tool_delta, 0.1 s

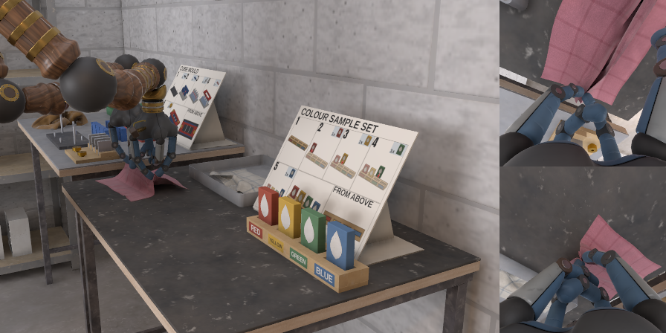R -272 422 1519, -2 100 4, -46 -5 89, 0, tips 0 25 140, 12 0 179, 0 -23 98, -8 0 176. L -372 423 1695, 0 100 0, 21 0 -98, 94, tips 0 139 161, 9 0 177, 0 26 113, -11 0 178. Base. Camera 487, 0 26 97, 100 1 0

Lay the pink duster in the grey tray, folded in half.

R500500500500500500500t500505491i491500495m500500508r505500498 L500500500500500500501t500499501i494500497m500500501r507500496
